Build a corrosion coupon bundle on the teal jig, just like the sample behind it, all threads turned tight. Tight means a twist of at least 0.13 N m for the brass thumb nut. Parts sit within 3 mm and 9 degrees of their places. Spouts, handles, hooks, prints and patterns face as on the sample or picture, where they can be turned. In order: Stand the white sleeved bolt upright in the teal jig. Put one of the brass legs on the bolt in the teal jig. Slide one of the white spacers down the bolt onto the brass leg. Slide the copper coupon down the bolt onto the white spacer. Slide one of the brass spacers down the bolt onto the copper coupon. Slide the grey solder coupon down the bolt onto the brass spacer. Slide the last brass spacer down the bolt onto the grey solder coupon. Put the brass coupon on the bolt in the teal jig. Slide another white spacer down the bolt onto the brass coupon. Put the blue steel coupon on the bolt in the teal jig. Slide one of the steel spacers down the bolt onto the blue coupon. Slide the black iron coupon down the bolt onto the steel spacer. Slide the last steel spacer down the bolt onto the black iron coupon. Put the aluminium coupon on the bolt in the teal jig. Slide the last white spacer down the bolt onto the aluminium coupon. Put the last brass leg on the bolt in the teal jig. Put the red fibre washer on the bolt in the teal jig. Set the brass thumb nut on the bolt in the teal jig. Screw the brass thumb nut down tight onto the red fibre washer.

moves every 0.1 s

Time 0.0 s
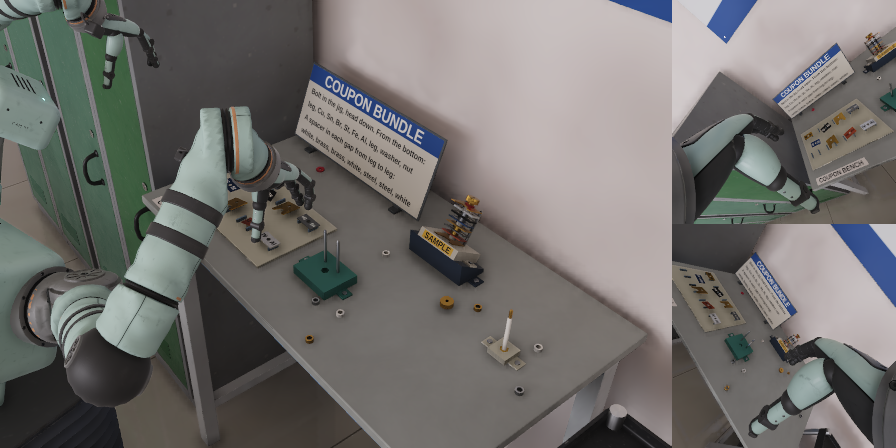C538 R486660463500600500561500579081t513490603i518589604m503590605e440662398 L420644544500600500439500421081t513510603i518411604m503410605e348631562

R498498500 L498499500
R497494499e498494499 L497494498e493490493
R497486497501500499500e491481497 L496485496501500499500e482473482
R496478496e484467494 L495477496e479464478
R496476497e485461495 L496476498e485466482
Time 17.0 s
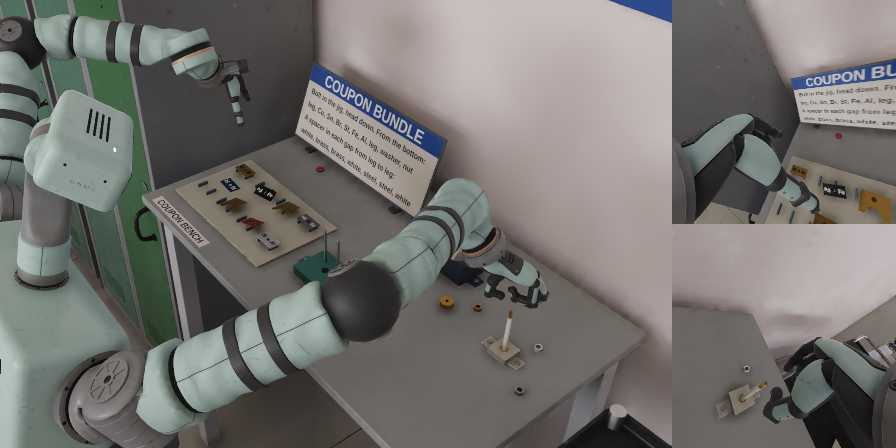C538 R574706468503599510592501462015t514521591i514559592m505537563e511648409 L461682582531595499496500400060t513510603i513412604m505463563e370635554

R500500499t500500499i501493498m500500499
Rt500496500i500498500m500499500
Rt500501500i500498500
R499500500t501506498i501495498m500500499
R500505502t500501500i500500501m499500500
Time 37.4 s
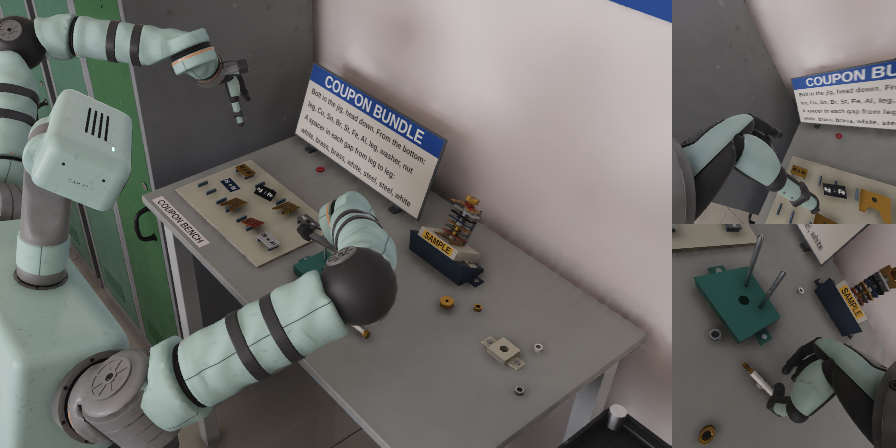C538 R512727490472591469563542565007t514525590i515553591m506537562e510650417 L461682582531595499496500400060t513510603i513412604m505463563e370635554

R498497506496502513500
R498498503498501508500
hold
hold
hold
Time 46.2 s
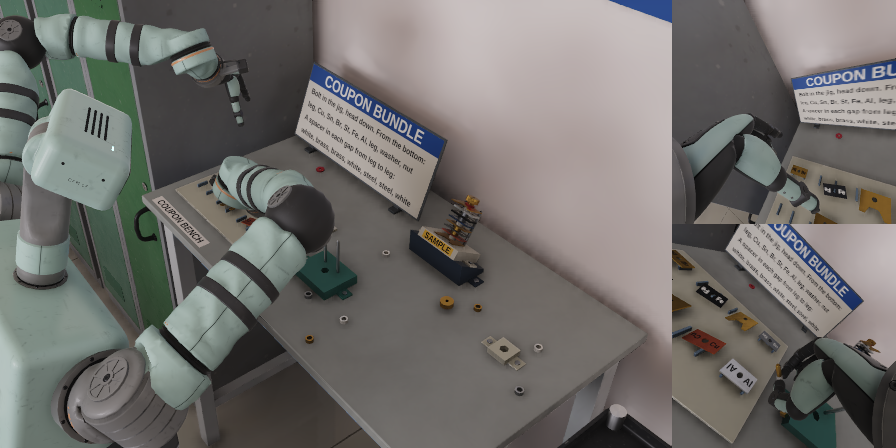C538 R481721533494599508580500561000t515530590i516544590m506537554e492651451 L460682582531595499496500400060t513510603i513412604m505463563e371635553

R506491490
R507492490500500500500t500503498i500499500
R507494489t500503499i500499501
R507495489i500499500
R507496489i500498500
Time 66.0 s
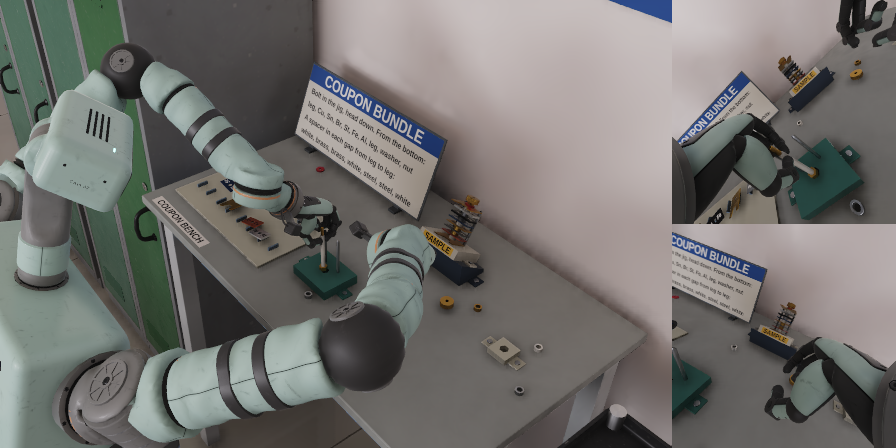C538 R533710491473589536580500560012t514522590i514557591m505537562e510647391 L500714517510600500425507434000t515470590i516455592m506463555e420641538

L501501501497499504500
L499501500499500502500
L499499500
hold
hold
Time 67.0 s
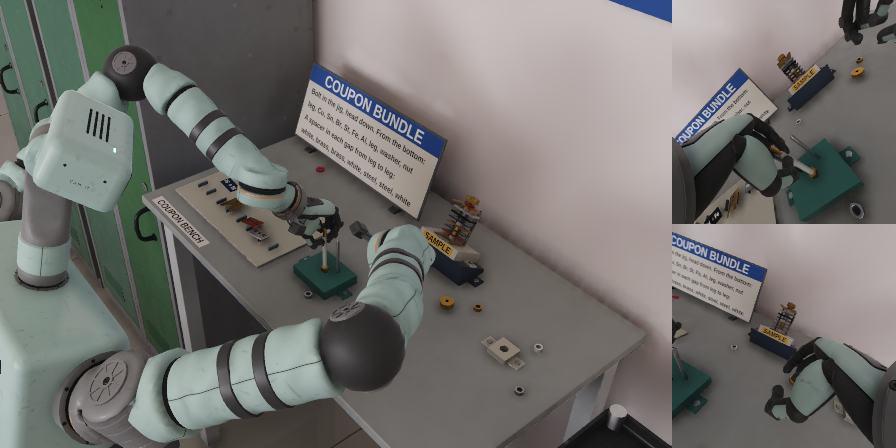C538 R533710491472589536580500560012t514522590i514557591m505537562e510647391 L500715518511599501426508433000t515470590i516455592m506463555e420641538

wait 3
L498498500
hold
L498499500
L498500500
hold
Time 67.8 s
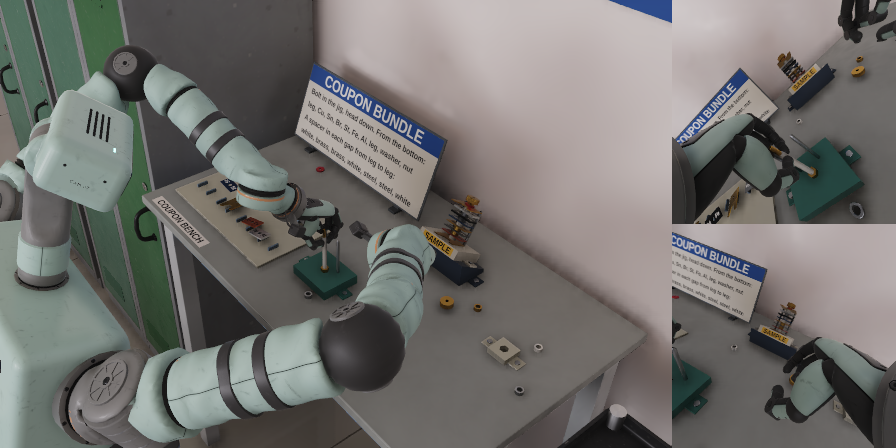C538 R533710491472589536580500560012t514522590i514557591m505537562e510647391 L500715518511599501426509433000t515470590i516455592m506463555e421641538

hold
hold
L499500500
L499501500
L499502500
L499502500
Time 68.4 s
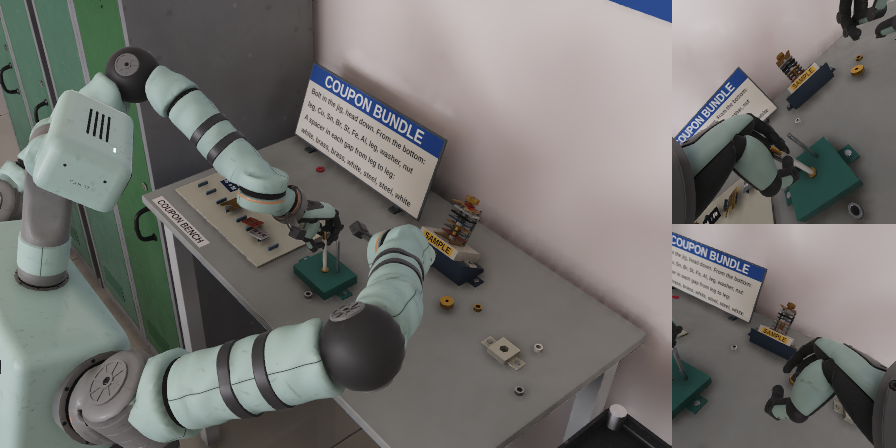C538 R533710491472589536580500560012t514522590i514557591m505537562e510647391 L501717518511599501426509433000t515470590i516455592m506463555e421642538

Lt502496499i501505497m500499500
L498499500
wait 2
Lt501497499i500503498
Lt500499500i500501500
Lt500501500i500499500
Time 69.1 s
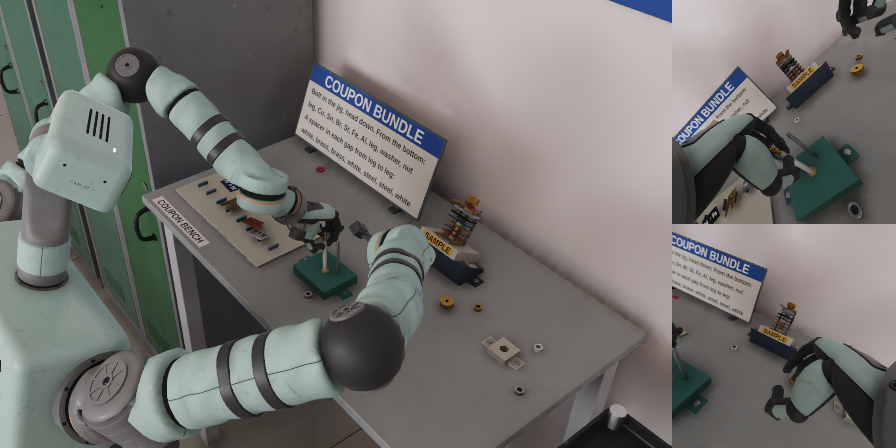C538 R533710491472589536580500560012t514522590i514557591m505537562e510647391 L500717518511599501426509433000t516471591i516455592m506462554e421642538

Lt500502500
Lt500502500i500498500
Lt500503500i500497500
Lt499506500i499492500m500500501
Lt499505500i499492500m500501504
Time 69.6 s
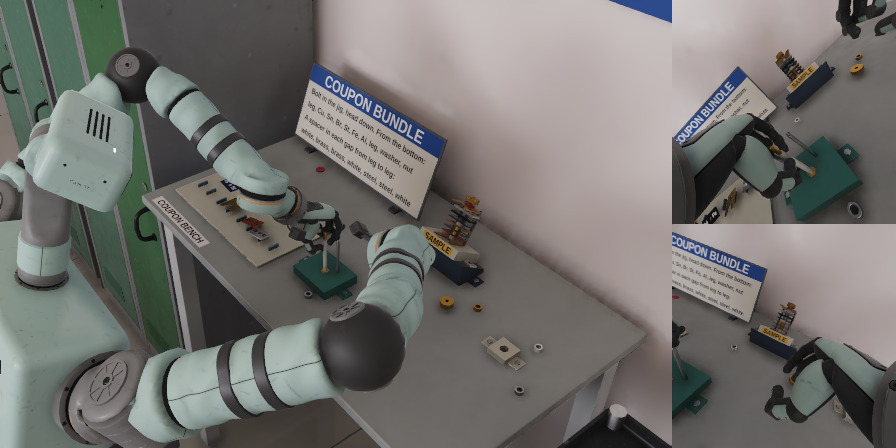C538 R533710491472589536580500560012t514522590i514557591m505537562e510647391 L500717518510599501426509433008t515476591i516449592m506462555e421642538

Lt499502500m500500505
Li499497500m500500505
Lm500500504
hold
Lm499500502
Lm499500502
hold
Lm500500501
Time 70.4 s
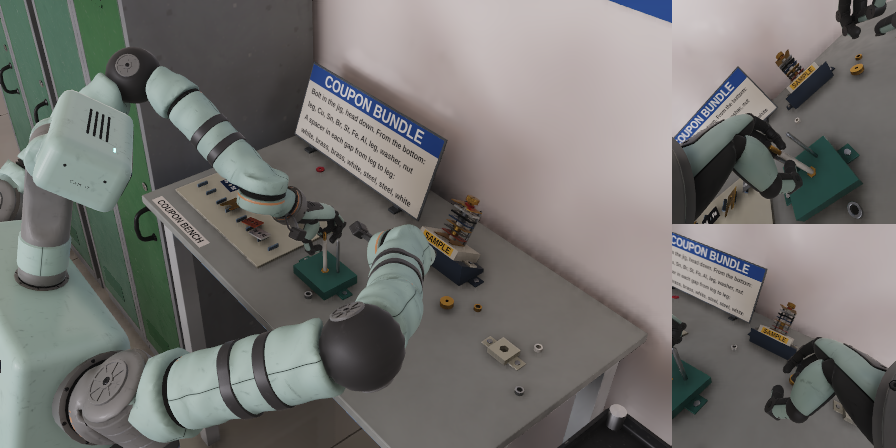C538 R533710491472589536580500560012t514522590i514557591m505537562e510647391 L500717518510599501426509433010t514476591i515444592m505463563e421642538

hold
hold
R501495492500506499500 L499493500t499506500i499495500m501500500
R503491482499512499500 L498485500t499509501i499492499
R504488476499515499500 L498476500
R506488474498517499500e496500482 L497472504499501500500t499504500
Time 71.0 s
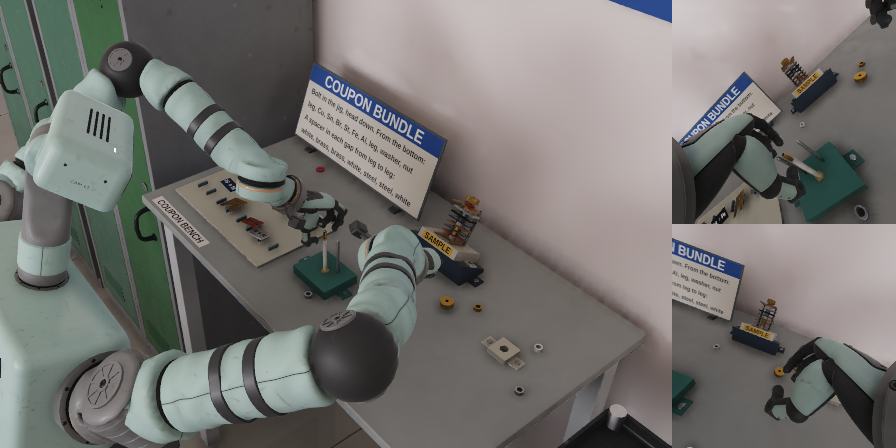C538 R535706483481590540589500545012t514522590i514557591m505537562e508645386 L500710518510599501426509433022t514484592i514437591m506463563e419639538

R507488473498518499500 L490484522499502500500t500501499m499500500
R507488473498518500500e496502484 L484500541499503500500
R506488474497518500500e496503485 L480511549498504501500
R506488474497518499500 L479514550498504501500
R507487473498519499500 L479514549499503501500
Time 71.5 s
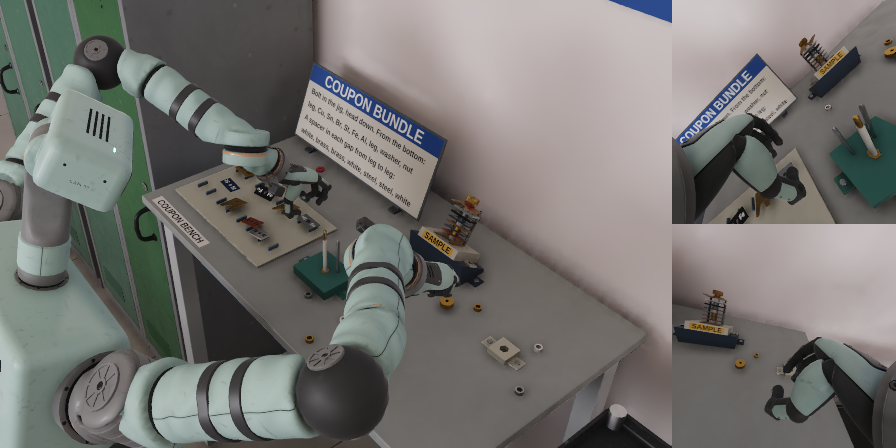C538 R540701468496591541599500512012t514522590i514557591m505537562e505646375 L491712540509600497422506438022t513484590i514436591m505463563e405643551

R507487473498519500500e497502491 L480513548499503501500
R507488472497518500500e498503493 L480513547499503501500
R507488474497517500500 L480513547499503501500
R505490480498514500500 L482512544499503501500
R503493485498510501500 L484510538499503500500
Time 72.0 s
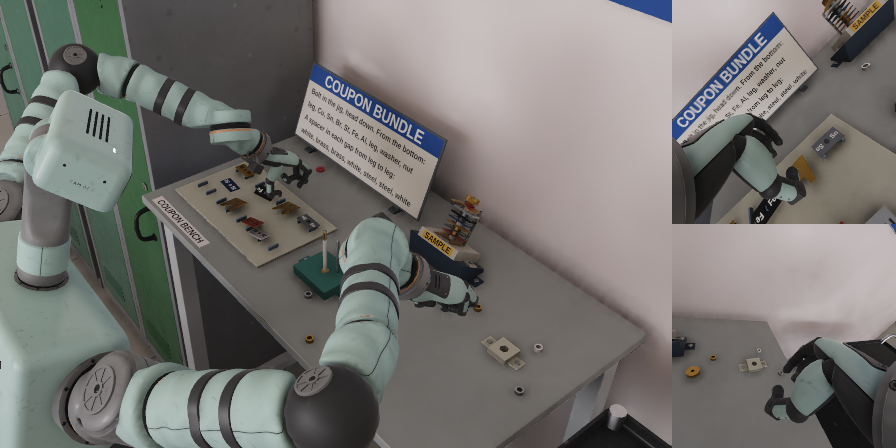C538 R544695455507592538598500481012t514522590i514557591m505537562e502647369 L481720566507600494418503443022t513484590i514436591m505463563e390651561

R502495492499506500500 L488507528499502500500
R500497497 L492505519
L496502509
L498499502500500500500
hold
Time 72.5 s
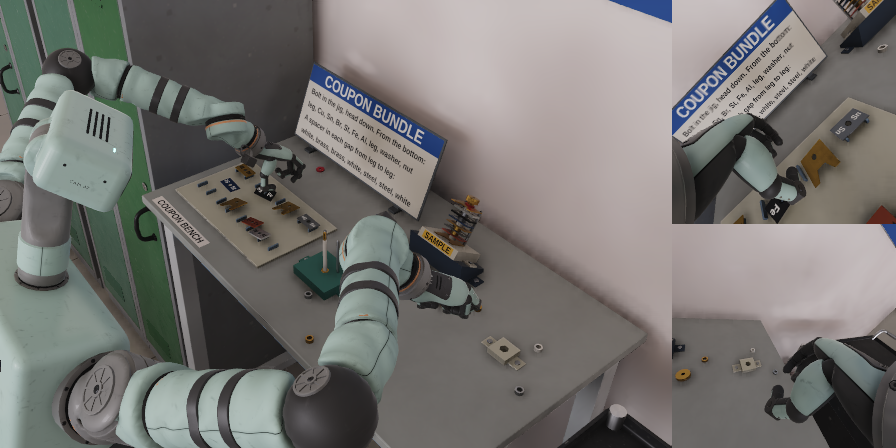C538 R545695454509593537597500478012t514522590i514557591m505537562e502647369 L479723573507600493417502444022t513484590i514436591m505463563e385654563

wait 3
L499498498
R500498499
hold
L499499499
hold
hold
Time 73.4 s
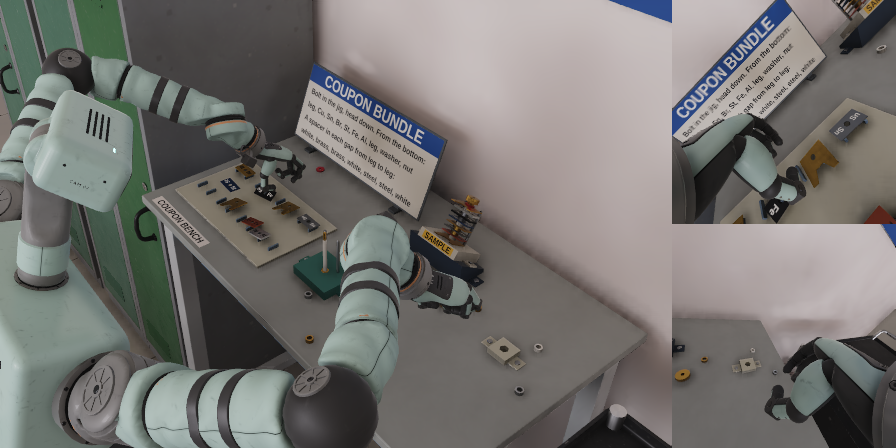C538 R545695453509593537597500478012t514522590i514557591m505537562e502647369 L479723572507600493417502444022t513484590i514436591m505463563e385654563

L503507494
L505516489
L505519490
L503517493500501500500
L501513496e509505500
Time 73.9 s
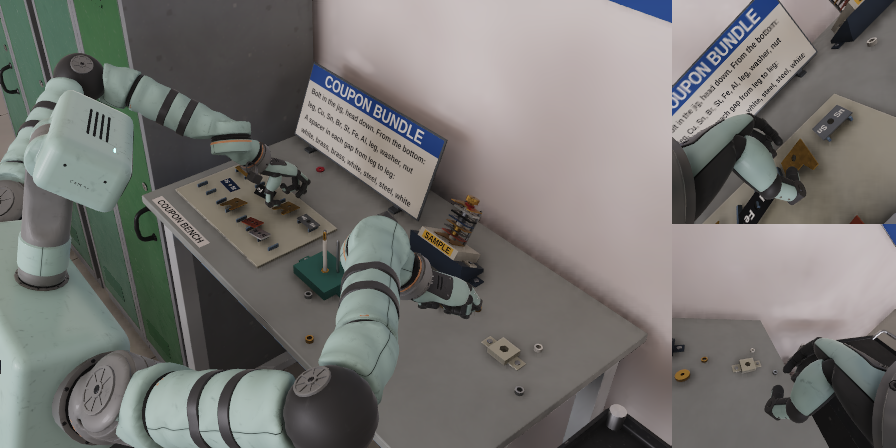C538 R545695453509593537597500478012t514522590i514557591m505537562e502647369 L481730569507600493417502444022t513484590i514436591m505463563e390657564

Re503502502 L499508498
L498503499
hold
hold
hold
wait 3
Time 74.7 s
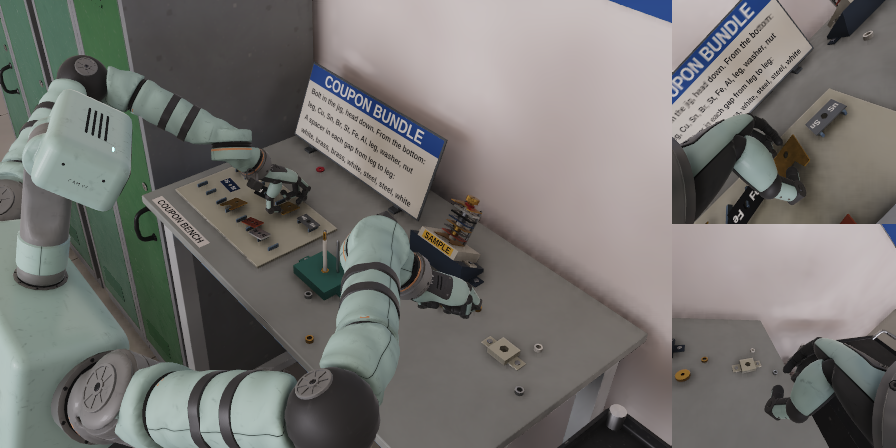C538 R545695453509593537597500478012t514522590i514557591m505537562e503648369 L481733568507600493417502445022t513484590i514436591m505463563e391658564

L499499500
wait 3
Lt501495500i500505500
hold
hold
Li500504501
Li501504501
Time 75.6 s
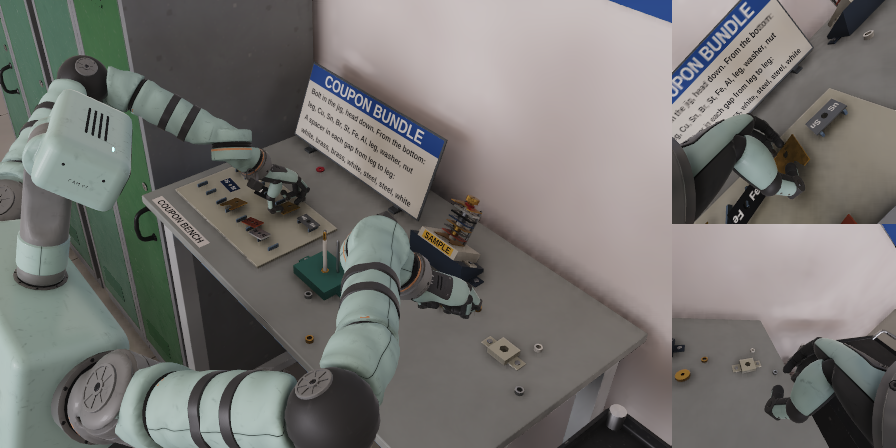C538 R545695453509593537597500478012t514522590i514557591m505537562e503648369 L481733568507600493417502445015t514480590i514441591m505463563e391658564

Lt500498500i501505500
Lt499502500i500501499
Lt500499499i500502498m500500499
Lt500497499i500504498m501500497
hold
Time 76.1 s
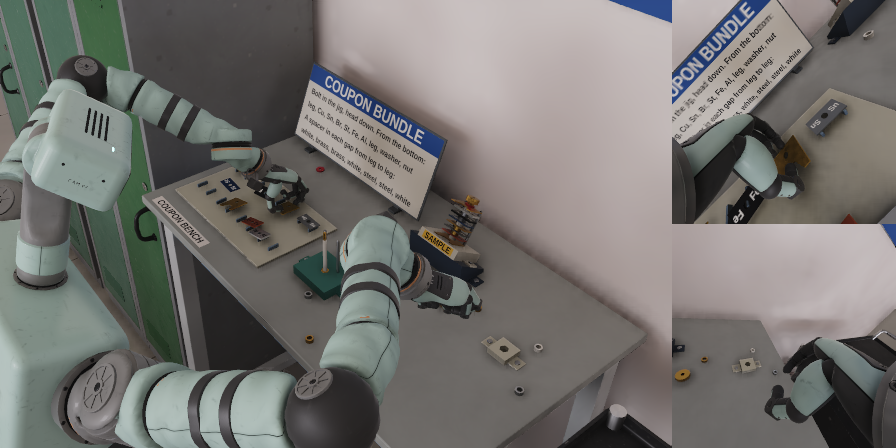C538 R545695453509593537597500478012t514522590i514557591m505537562e503648369 L481733568507600493417502445014t514480590i514444591m505463562e391658564

Lt500496499m500500497
Lm500500497
hold
Lm500500497
hold
L499497500
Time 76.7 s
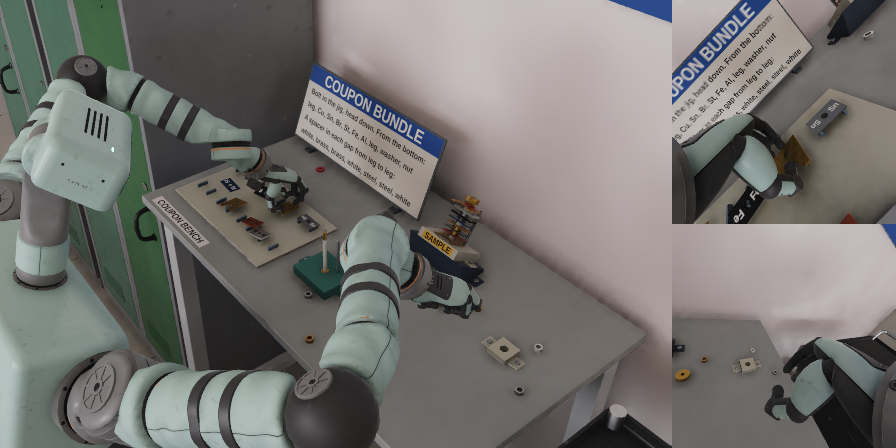C538 R545695453509593537597500478012t514522590i514557591m505537562e503648369 L481733568507600493417502445013t514478590i514444591m505463556e391658564

L499493500
L500488499
L502483499502499501500
L513485499505498503500
L531493499507498506500
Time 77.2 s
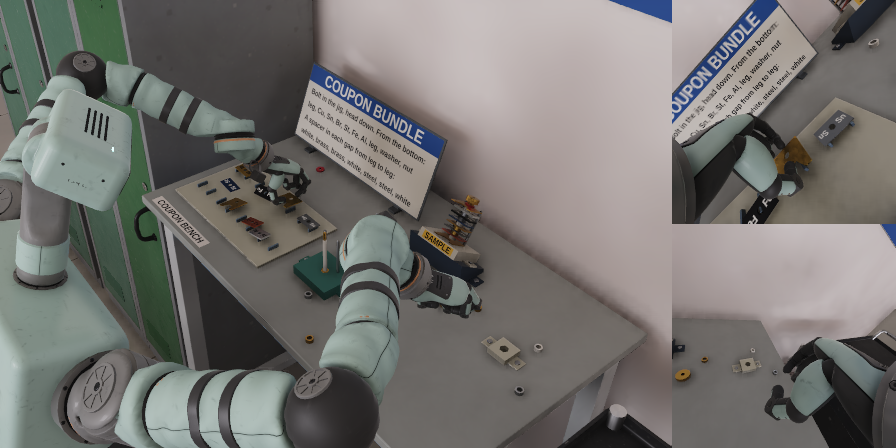C538 R545694453509593537597500478012t514522590i514557591m505537562e503648369 L484728569505600497418502443012t514478590i514444591m505463556e393655562

L544500499509498507500
L547503499509497507500
L542505499508497506500
L534505499507498505500
L524507499506499503500
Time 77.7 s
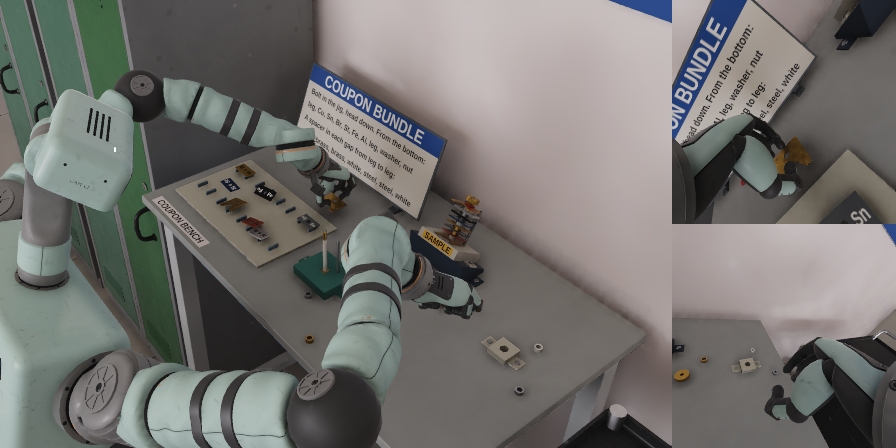C538 R546695453509593537597500478012t514522590i514557591m505537562e503648369 L506730569491599510420499440012t514478590i514444591m505463556e420659550

L514511499504500501500
L506512500502500500500
L501510501
L499505500
L498501500
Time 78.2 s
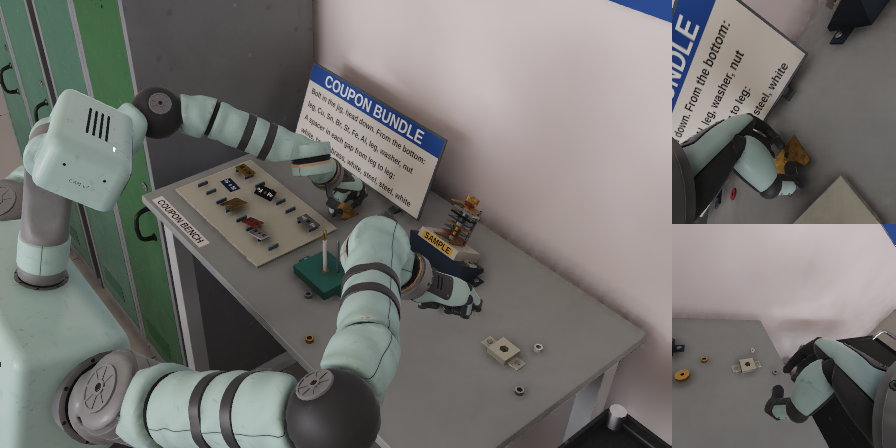C538 R545695453509593537597500478012t514522590i514557591m505537562e503648369 L511735569490598514420500440012t514478590i514444591m505463556e426664547

L498500500
hold
hold
Lt500499500i500502500
Lt499500500i500500501
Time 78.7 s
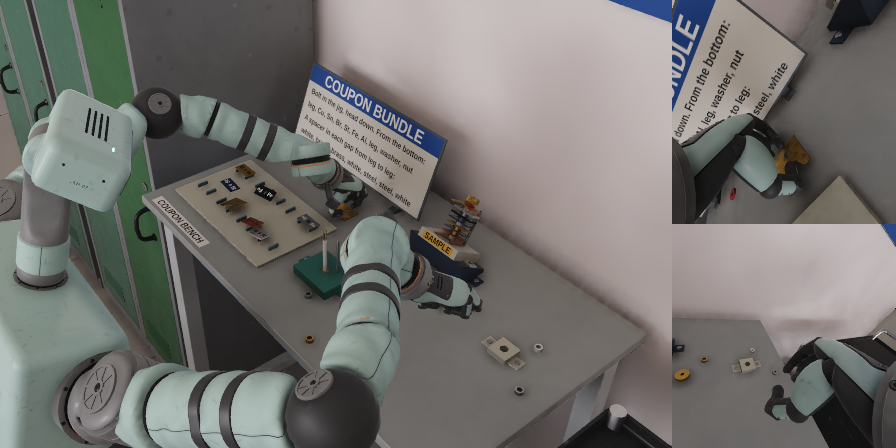C538 R545695453509593537597500478012t514522590i514557591m505537562e503648369 L510735569490599514420500440012t515478590i514444591m505463556e426664547

Lt500501500i500499500
Lt500502500i500498500
Lt500503500i500497500
Lt499504500i499496500
Lt499505500i499494500
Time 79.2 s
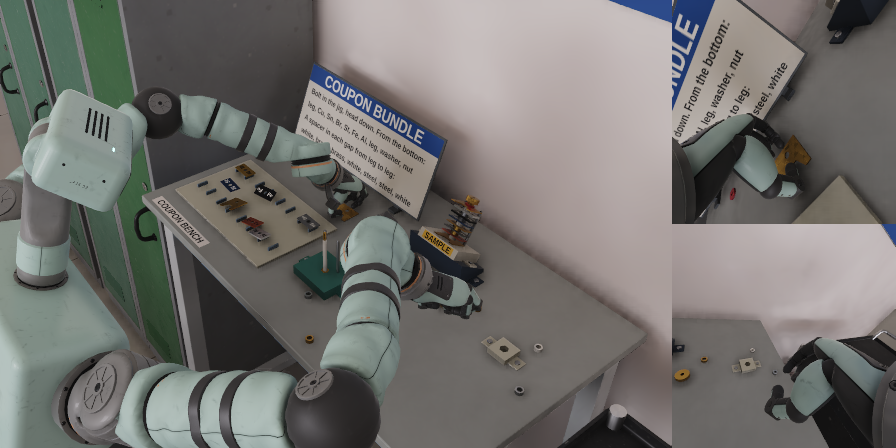C538 R545695453509593537597500478012t514522590i514557591m505537562e503648369 L510736569490598514420500440016t514481590i514442591m505463556e426664547

hold
Lt500503500i499495501
hold
Lt501500500
L498498500t500497500i500502500m500500506
L499497500t500493499i501507499m500500504
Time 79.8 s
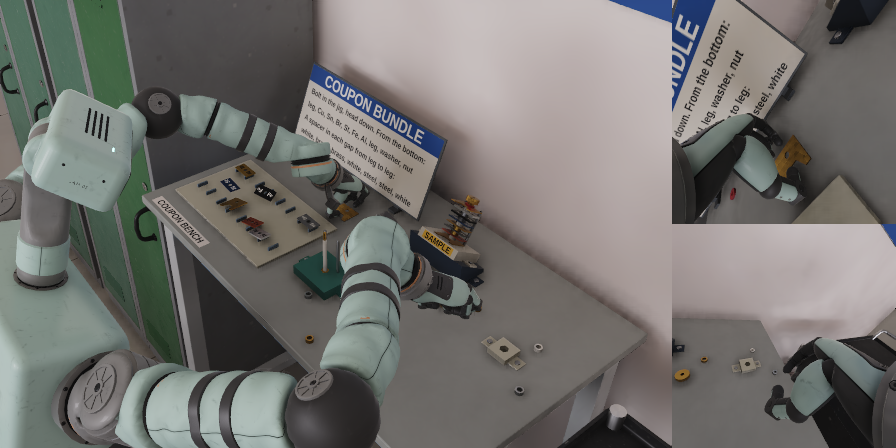C538 R545695453509593537597500478012t514522590i514557591m505537562e503648369 L510735569490598514420500440022t514484590i514437591m505463557e426664547

L499497500t500489498i502511497m500500501
L498497500t500501501i500499501m500500503
Lt500504501
Lm500500503
hold
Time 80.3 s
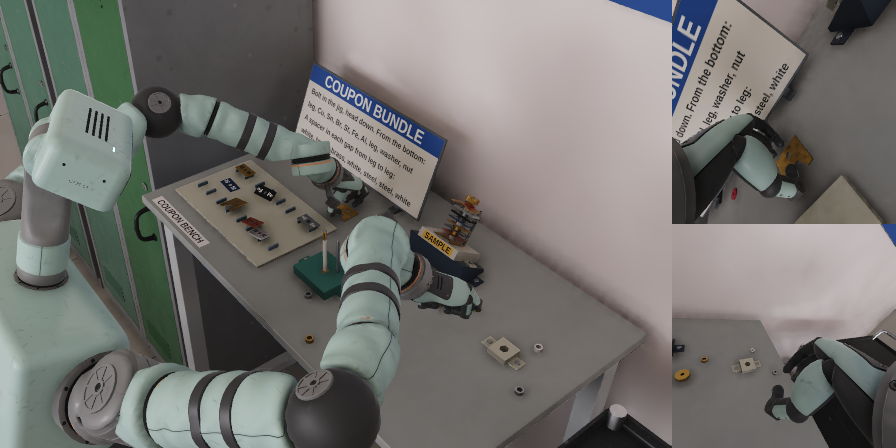C538 R545695453509593537597500478012t514522590i514557591m505537562e503648369 L510735569490598514420500440019t514482590i514439592m505464562e426664547

hold
L499493500t499505500i499495500
L498488500500499500500t499510502i499490502
L498489500498493498500t499509502
L498492500496486496500
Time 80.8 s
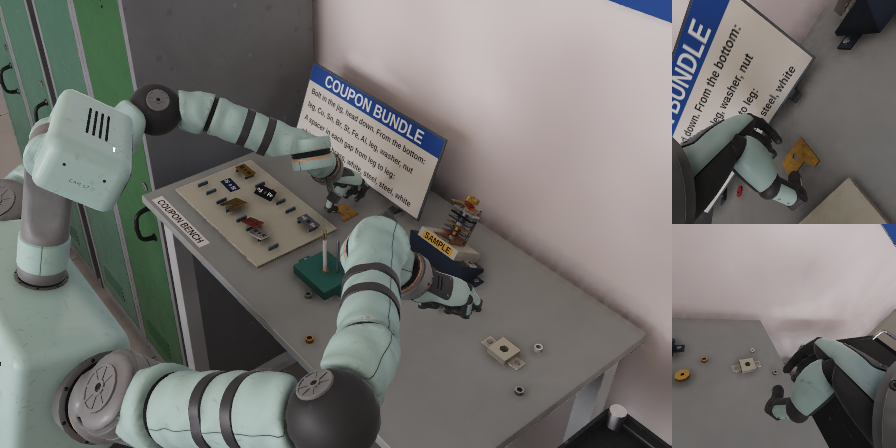C538 R545695453509593537597500478012t514522590i514557591m505537562e503648369 L510732569490599512423500436031t513491592i513430593m505463562e426662546

L498494500495483496500
L498495500495483495500
L498496500496483494500
R498498500 L497496500497482494500
L497495500497482495500
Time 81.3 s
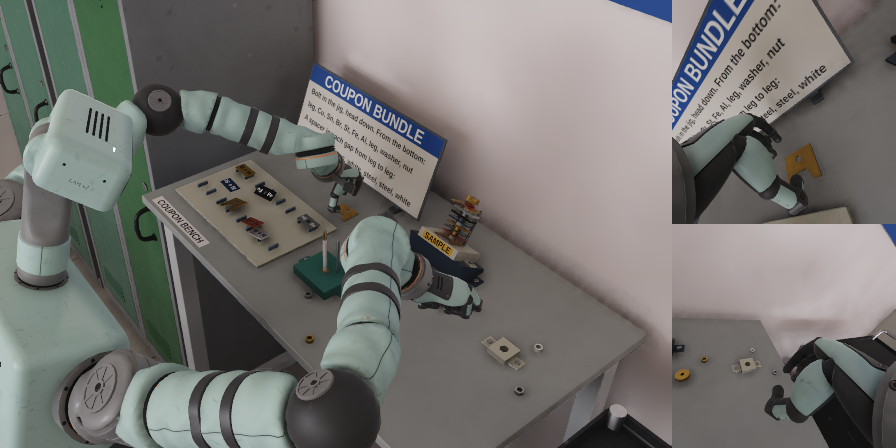C538 R545695453509593537597500478012t514522590i514557591m505537562e503648369 L510730569498600502448500414034t513493593i513429594m505463562e427662545

L497495499497483494500
L496496499497483494500
L496496499498483494500
L496496499499483493500
L496497498499483493500
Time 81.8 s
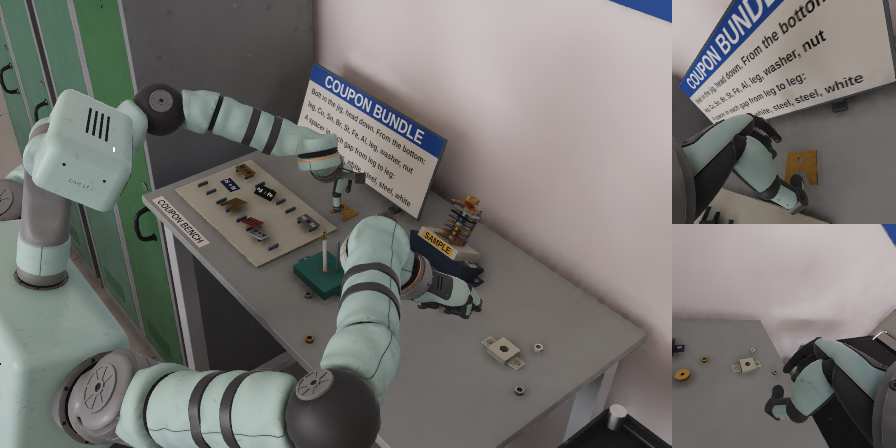C538 R545695453509593537597500478012t514522590i514557591m505537562e503648369 L510728569510599498479501402034t513493593i513429594m505463562e428660543

L496497498499483494500
L496496498499483494500
L496496498500483493500
L496496497501483493500
L496497497501483493500
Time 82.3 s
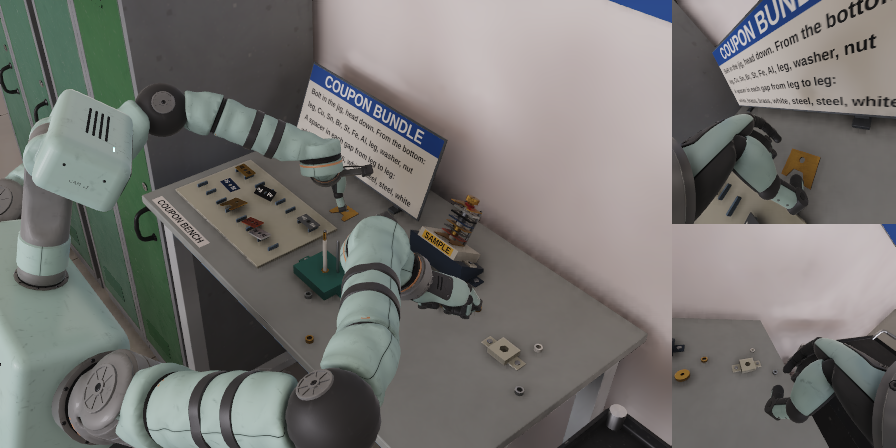C538 R545695453509593537597500478012t514522590i514557591m505537562e503648369 L509727568523597503512500401034t513493593i513429594m505463562e430659540

L496497497501483494500
L496497498502483494500
L496497497502483494500
L496497497503483494500
L496497497503483494500
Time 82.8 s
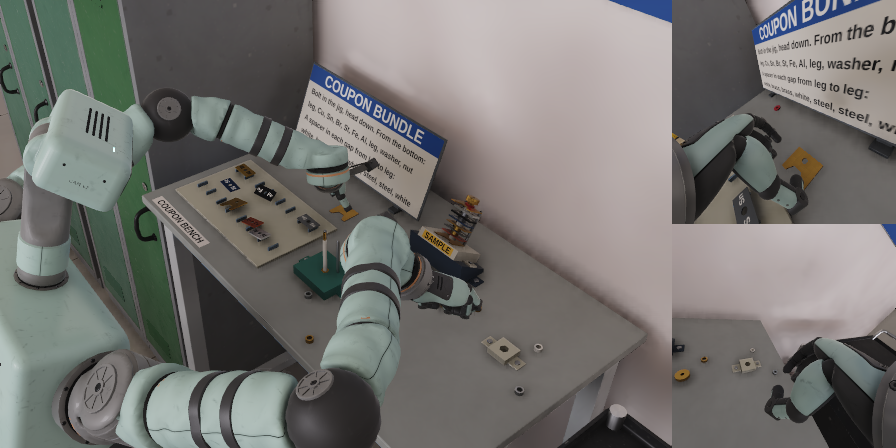C538 R545695453509593537597500478012t514522590i514557591m505537562e503648369 L508726566531594515543500410034t513493593i513429594m505463562e433660536

L496497497503484494500
L497497497503486495500
L497497499502492498500
hold
L498499500500499500500
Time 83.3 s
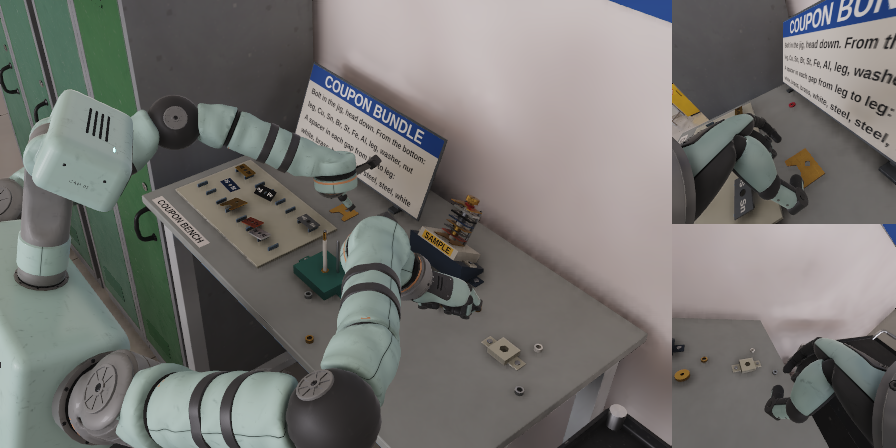C538 R545695453509593537597500478012t514522590i514557591m505537562e503648369 L507725566533591526560500420034t513493593i513429594m505463562e436661532

hold
hold
L503507504500499499500
L508515508500497499500
L507518507500496499500
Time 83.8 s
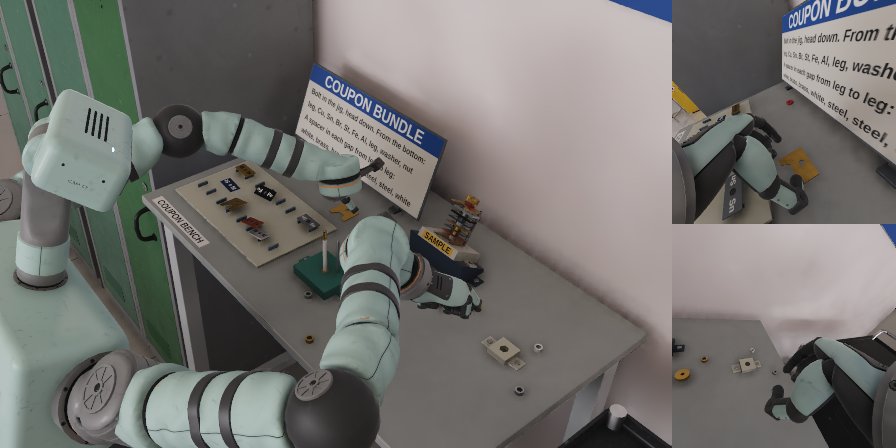C538 R545695453509593537597500478012t514522590i514557591m505537562e503648369 L509729567533591526563500422034t513493593i513429594m505463562e439666531

L504517504
L501512502
L498508500
L497503499500500500500t501500500
hold
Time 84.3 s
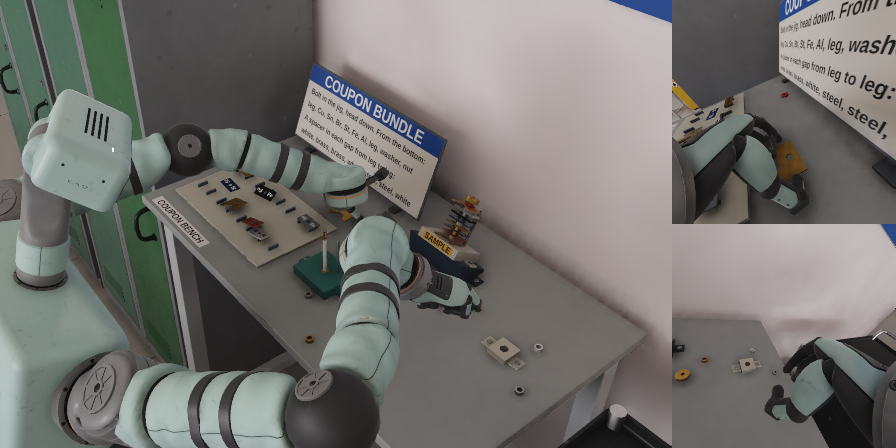C538 R545694453509592537597500478012t514522590i514557591m505537562e503647369 L511735569533590528564500423034t514493592i514429593m505463562e441673529

Li499500500
hold
Lt499498499i499503498
Lt499494498i499505498
Li500505499
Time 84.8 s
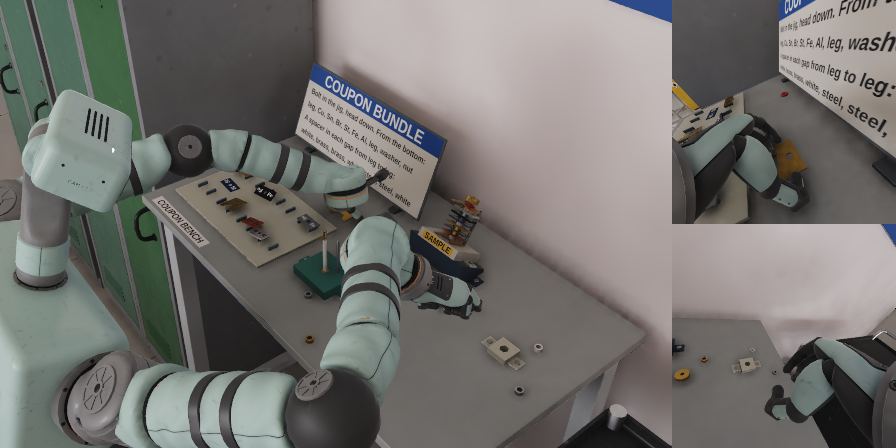C538 R545695453509593537597500478012t514522590i514557591m505537562e503647369 L511735568533590527564500423030t514489591i513432591m505463562e441673529

Li501505500
Lt500495500i501505501
Lt500498500i500500501
Li500502500m500500499
Lt499495499i500505499m500500497
hold
Lt500495499m500500497
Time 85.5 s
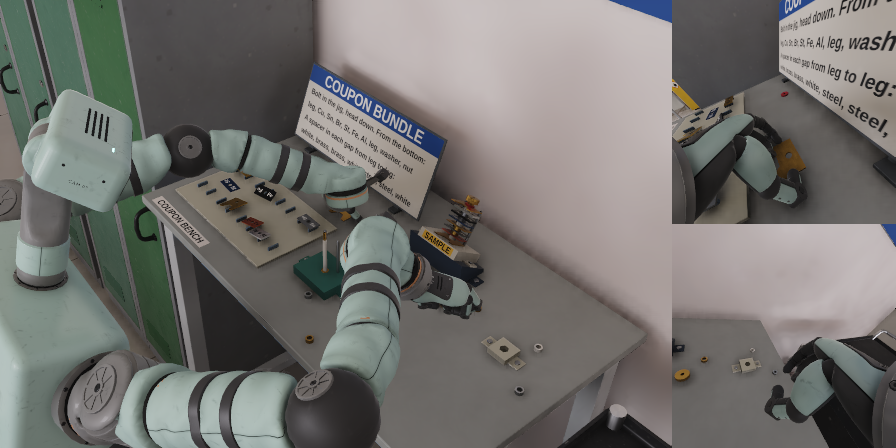C538 R545695453509593537597500478012t514522590i514557591m505537562e503648369 L511735569533590527564500423027t514487591i513433591m505463560e441673529

Lm500500497
hold
hold
L498497500m500500497
L498493500
L498486499
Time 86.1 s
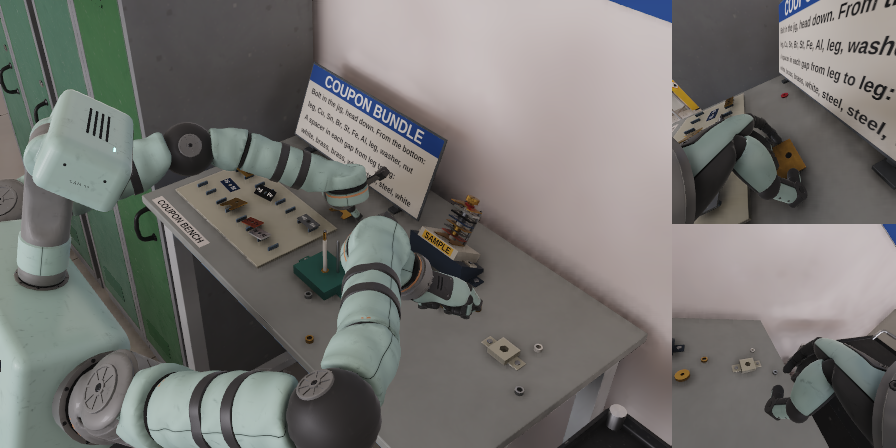C538 R545695453509593537597500478012t514522590i514557591m505537562e503648369 L511734569533591527564500423026t514487591i513433592m505463555e441672529

L497479496m500500498
L493475485
L489473471500501500500
L487472463m500499499
L487472460
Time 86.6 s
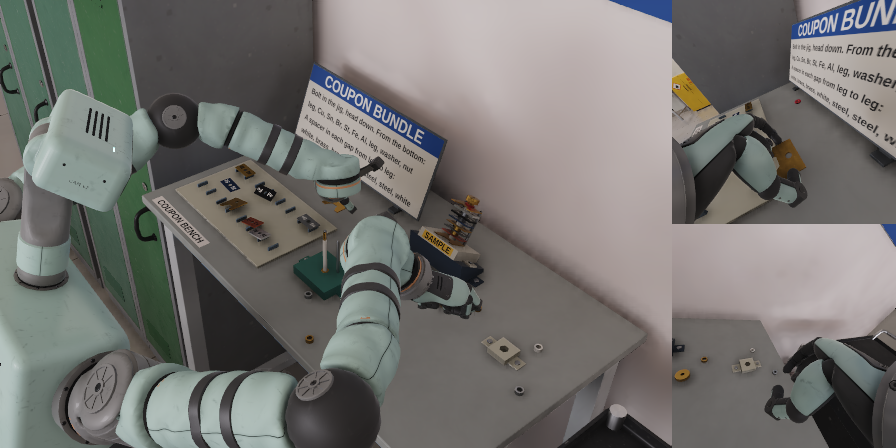C538 R545695453509593537597500478012t514522590i514557591m505537562e502648369 L507720556534590527563500423027t514487591i513433592m505463553e437658528

L487472458499501500500
L487473458
L487473459500501501500
L487473458
L486475457499501501500
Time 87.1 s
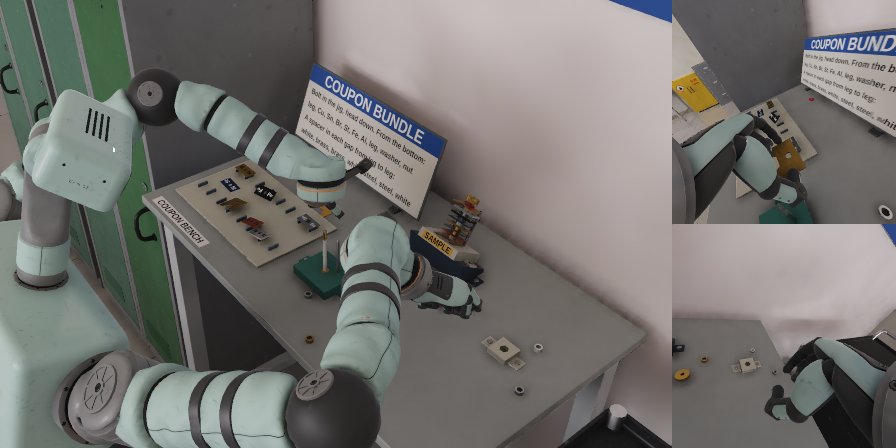C538 R545695453509593537597500478012t514522590i514557591m505537562e503647369 L501706533534590527562500421027t514487591i513433592m505462553e434643520

L486479457
L488490460500501500500
L489500466500501500500
L492506476
L495508485
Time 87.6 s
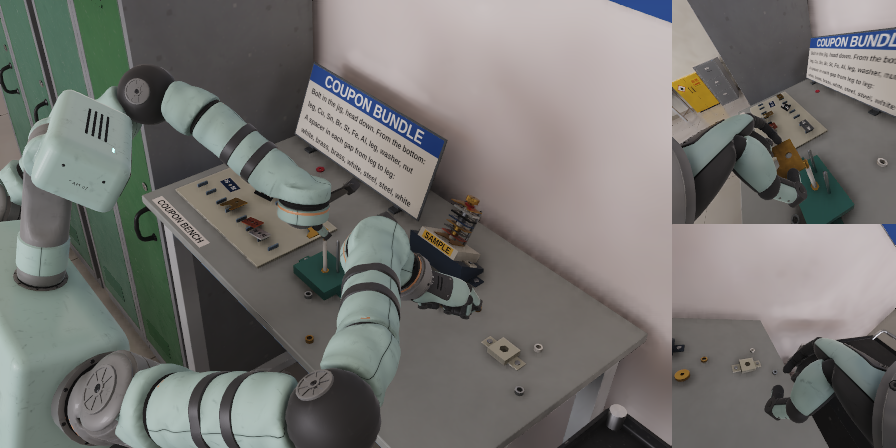C538 R545695453509593537597500478012t514522590i514557591m505537562e503647369 L496705515534590526561500420027t514487591i513433592m505462553e433637512

L497505493
hold
hold
hold
L504500504501500500500
L509501508502500499500
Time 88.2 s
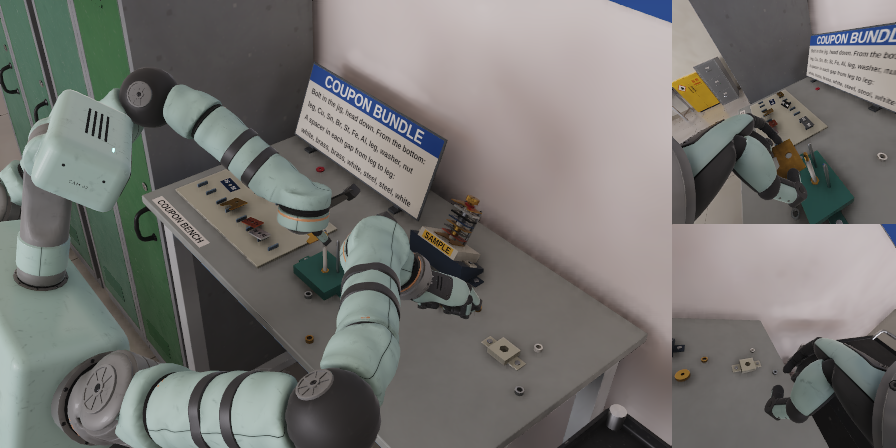C538 R545695453509593537597500478012t514522590i514557591m505537562e503647369 L496706514534590526561501420027t514487591i513433592m505462553e434638511

L509502507502500499500
L506503505
L502504503
L499505501
L498505500
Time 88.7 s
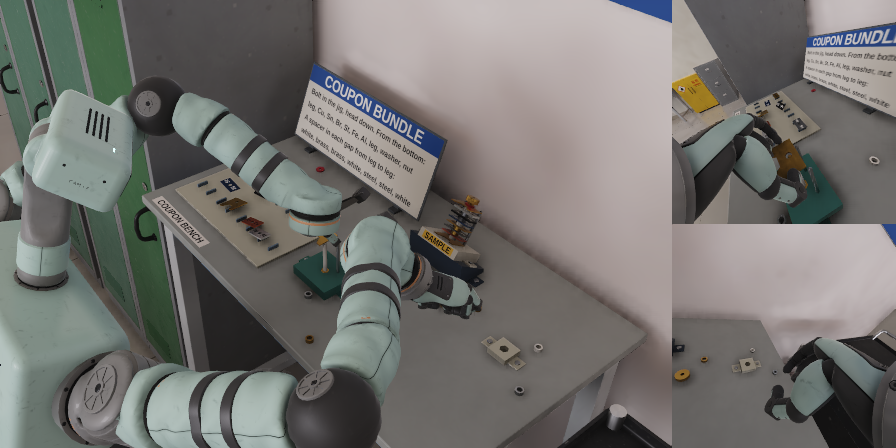C538 R545695453509593537597500478012t514522590i514557591m505537562e503647369 L500709517534590528561502421027t514487591i513433592m505462553e436641511

L499506500
L499507501
L498508501
L498509500
L498511500
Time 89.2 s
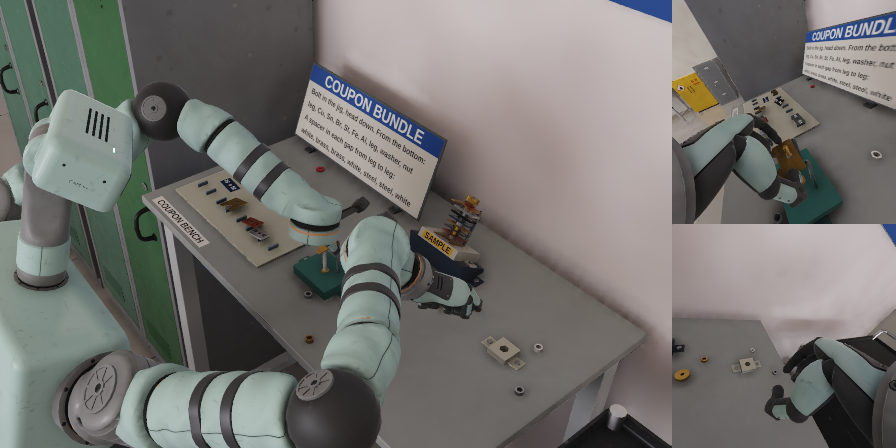C538 R545695453509593537597500478012t514522590i514557591m505537562e503647369 L500714517534590528561502421027t514487591i513433592m505462553e438644511

L499515500
L499519500
L498521500
L498521500
L498517500
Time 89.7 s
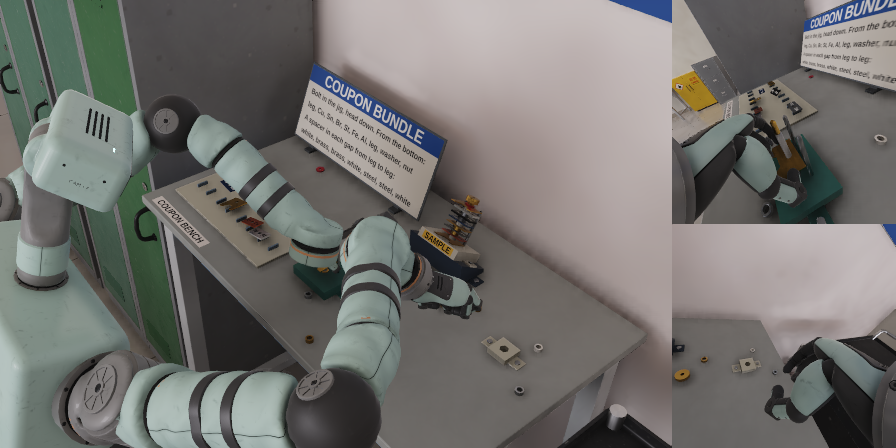C538 R545695453509593537597500478012t514522590i514557591m505537562e503647369 L500725517534590528561502421027t514487591i513433592m505462553e441651512

L498513500
L499510500
L499507500
hold
hold
